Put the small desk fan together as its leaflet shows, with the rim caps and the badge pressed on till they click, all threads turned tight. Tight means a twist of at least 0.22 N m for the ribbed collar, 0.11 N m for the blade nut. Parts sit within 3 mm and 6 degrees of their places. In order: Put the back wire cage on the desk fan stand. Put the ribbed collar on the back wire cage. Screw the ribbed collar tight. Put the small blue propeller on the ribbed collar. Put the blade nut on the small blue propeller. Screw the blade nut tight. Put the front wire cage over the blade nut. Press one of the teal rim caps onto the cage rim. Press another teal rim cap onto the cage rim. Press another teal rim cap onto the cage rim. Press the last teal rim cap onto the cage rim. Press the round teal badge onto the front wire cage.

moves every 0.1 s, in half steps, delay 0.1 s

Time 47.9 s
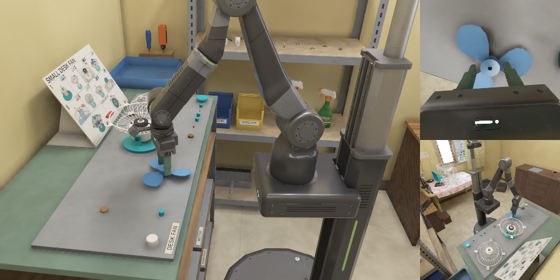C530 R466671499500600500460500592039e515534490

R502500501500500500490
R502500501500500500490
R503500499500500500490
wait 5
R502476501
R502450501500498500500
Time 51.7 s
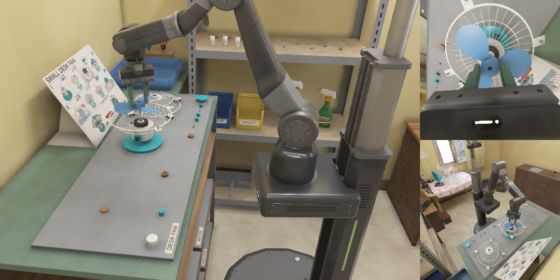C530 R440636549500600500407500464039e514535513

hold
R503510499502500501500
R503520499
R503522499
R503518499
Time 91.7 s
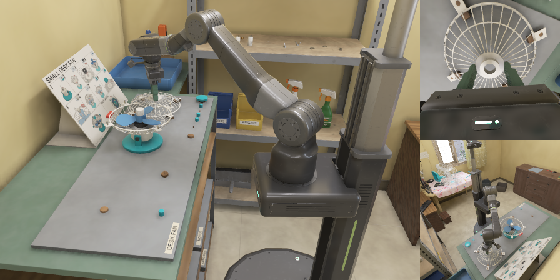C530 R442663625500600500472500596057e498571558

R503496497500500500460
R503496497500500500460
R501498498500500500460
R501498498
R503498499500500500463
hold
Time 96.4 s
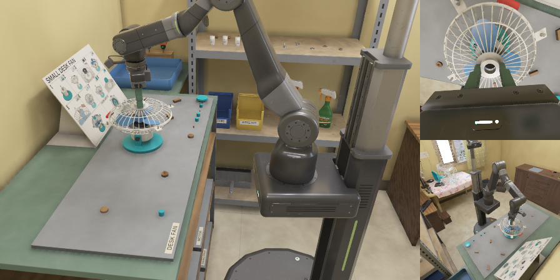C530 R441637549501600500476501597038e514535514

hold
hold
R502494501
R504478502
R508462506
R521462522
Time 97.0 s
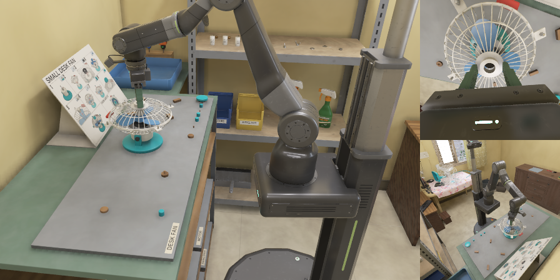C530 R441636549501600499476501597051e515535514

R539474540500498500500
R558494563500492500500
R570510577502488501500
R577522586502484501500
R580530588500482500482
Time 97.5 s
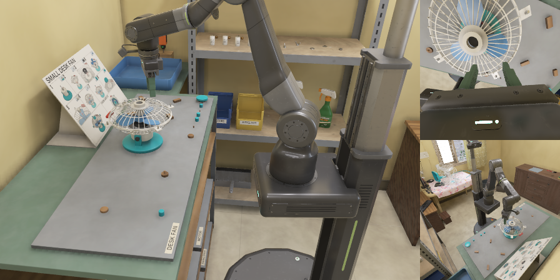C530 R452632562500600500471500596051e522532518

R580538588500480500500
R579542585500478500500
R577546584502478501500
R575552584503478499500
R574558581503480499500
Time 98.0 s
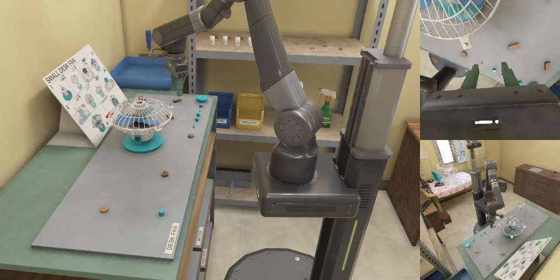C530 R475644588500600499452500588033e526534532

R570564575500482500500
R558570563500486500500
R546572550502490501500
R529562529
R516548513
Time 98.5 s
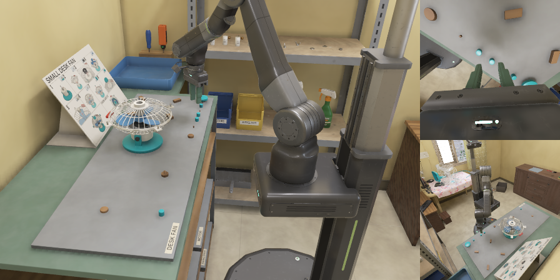C530 R490662605500600499440500580033e524541547

R506526502
R503508499
hold
R501498498
hold
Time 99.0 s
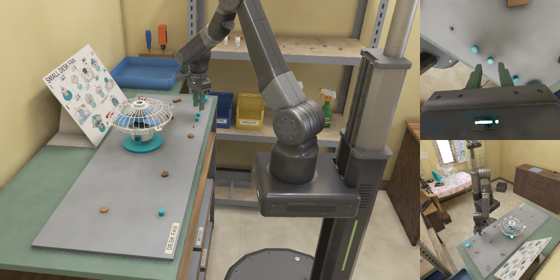C530 R491667606500600500440500580033e523543549

hold
R501516498
R499534497
R499540497
R499534497
R501520498
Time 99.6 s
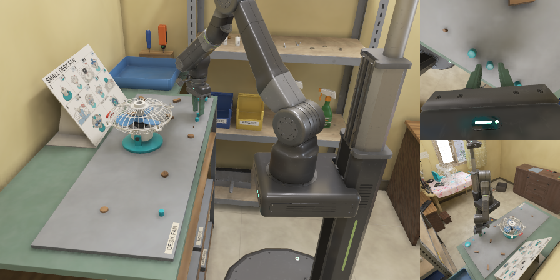C530 R491675606500600500441500580033e520547552

hold
hold
R503498499500500500467
hold
hold
hold
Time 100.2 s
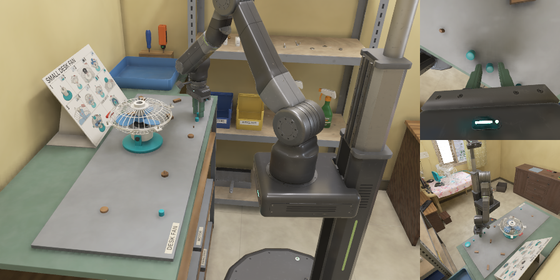C530 R491676607500600500441500580017e520547552

hold
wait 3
R500472496
R496444488
R482422466
R469416446
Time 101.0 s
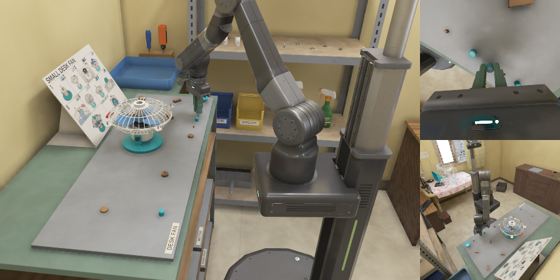C530 R490670606500600500441500580015e522544549

R456416429
R452420419
R448426413
R446432412
R445438414
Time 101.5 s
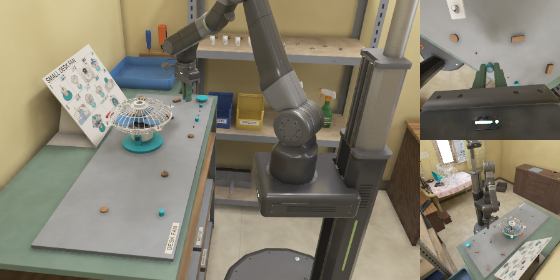C530 R478649587500600500441500580015e526534531

R448444417
R459462433
R473480452
R487492475
hold
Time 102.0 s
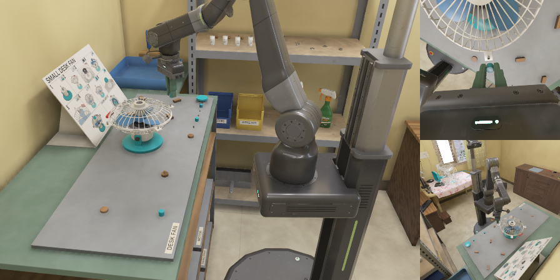C530 R466637569500600500441500580015e528530520

hold
hold
R502516501
R502530501
R503532499
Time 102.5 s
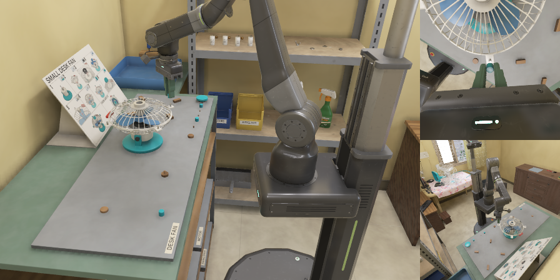C530 R465639568500600500441500580015e526530520

R503526499
R503520499
R501518498
R501516498
R503514499
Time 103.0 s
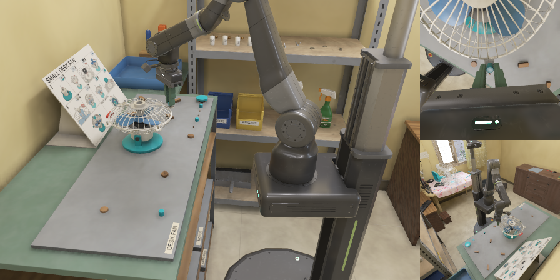C530 R465646568500600500441500580015e524532522

R503510499
R503508499501500498500
R501502498
R503496499
R503494499
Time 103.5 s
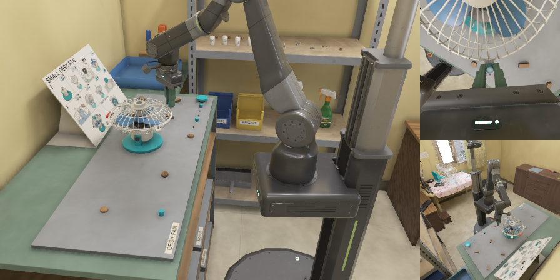C530 R466646568500600500440500580015e523532522

hold
hold
R503494499500500500513
hold
hold
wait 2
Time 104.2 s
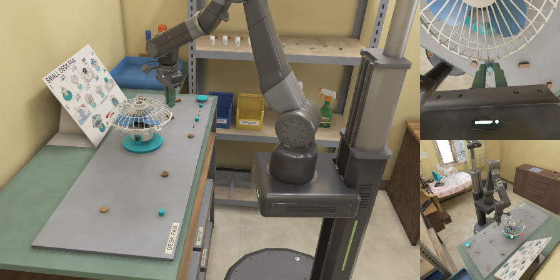C530 R466646568500600500440500580027e524532522

hold
R501488498
R503468499
R511464509
R525476523
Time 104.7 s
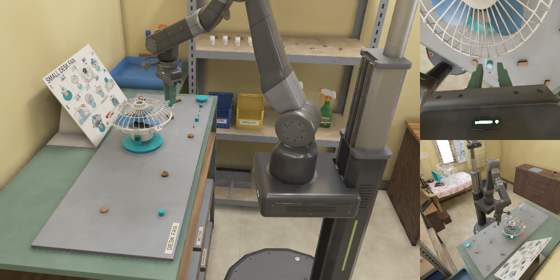C530 R466641569500600500440500580028e526530521

R541502543
R557530561
R565552573500500500505
R567564574
R563572568
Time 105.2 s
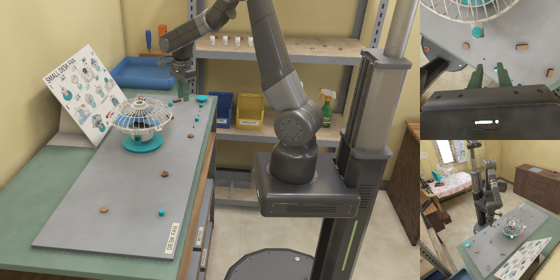C530 R480650585500600499440501580033e527533530

R556578558502500501500
R542574544
R524560525
R511536509
R504514502
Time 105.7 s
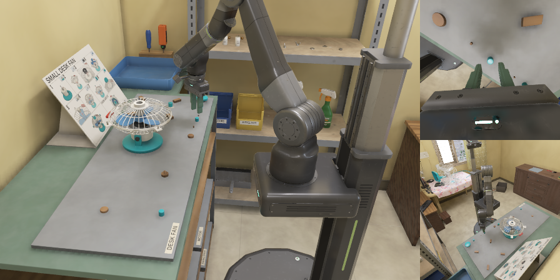C530 R489666595500600500440500580033e524539541

R503502499
hold
hold
R501516498
R501532498
R499540497
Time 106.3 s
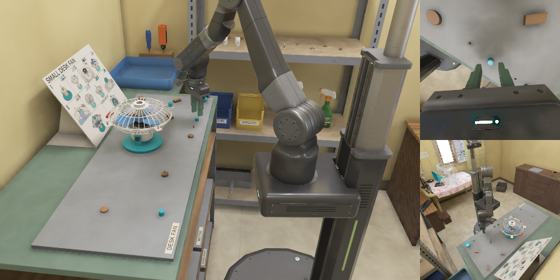C530 R490671595500600500440500580033e521542544

R498534499
R501520498
hold
hold
R501498498500500500467
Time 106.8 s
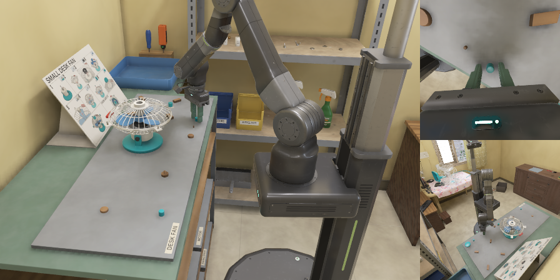C530 R489676595500600500440500580033e519544546

hold
hold
hold
R503498499
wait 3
R502474496
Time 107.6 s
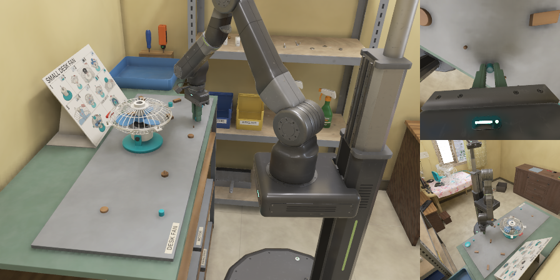C530 R489676596500600500440500580015e519544546

R499446493
R493420480
R487408464
R480414448
R478430439500498500500
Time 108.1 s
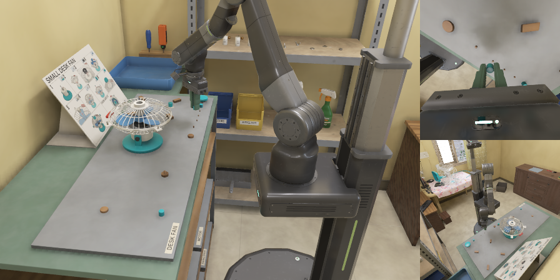C530 R486656589500600500440500580015e527534534

R476446438500490500500
R477456441498476499500
R473458430498458499500
R467456414499440502500
R460456403499426502500
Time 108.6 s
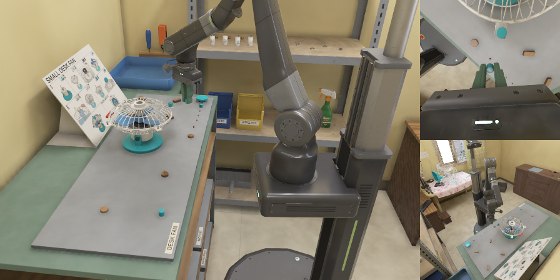C530 R480645573500600500423500564015e531529524

R460460399500416500500
R458466398500412500500
R459470396498410499500
R457476395498412499500
R457482395498418499500
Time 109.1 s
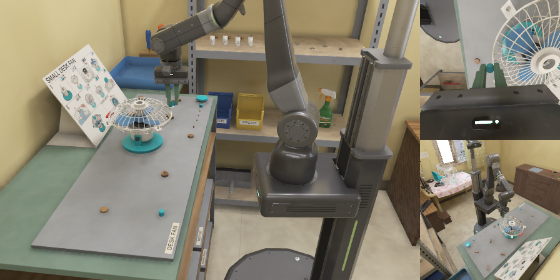C530 R469636546500600501400500491015e536525510

R460492403500430500500
R465500414499444502500
R475512440497462501500
R488518467498476499500
R496514488
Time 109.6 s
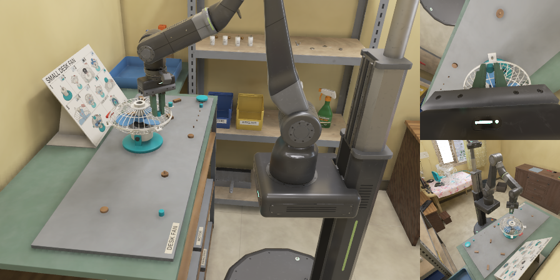C530 R459636524500600500419500441015e533526502

hold
R502500501499500502500
hold
hold
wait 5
R502514501
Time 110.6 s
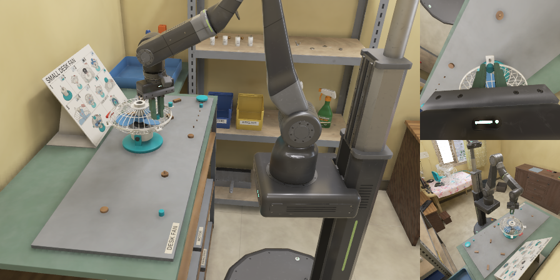C530 R459637524500600500420500440015e532526502

R503530499
R503534499
R503526499
R502520501
R502516501
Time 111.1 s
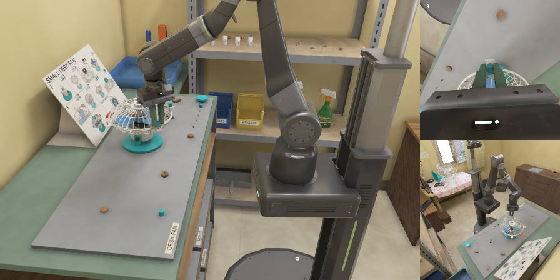C530 R459644524500600500420500440015e528527502

R500516500
R503516499
hold
R502508501
R502502501
R502496501
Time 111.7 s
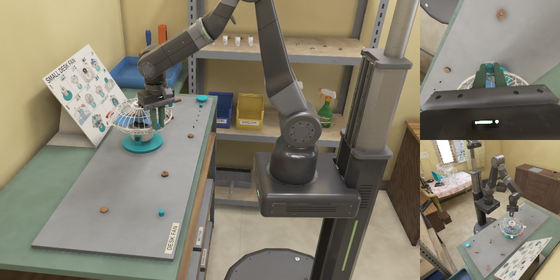C530 R459646524500600500420500440015e527528503

R502494501
R502494501502500501500
hold
hold
R502494501500500500513
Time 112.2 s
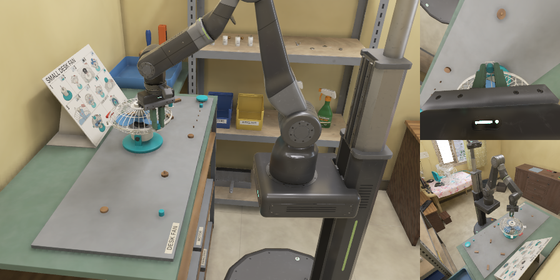C530 R459646524500600500420500440015e527528502

hold
hold
hold
R503496499
R502478496
R504460491
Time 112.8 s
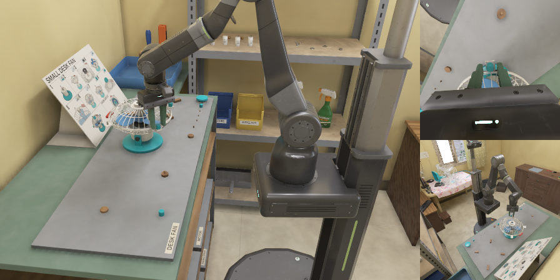C530 R459645524500600500420500440028e528527502

R507464468
R511480442
R513502412
R515520391500500500505
R517536381
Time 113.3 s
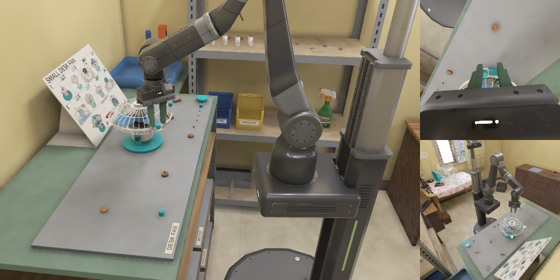C530 R461640510500600501420500440028e534525496

R518542380
R517546381
R516548383
R516552385
R515554387
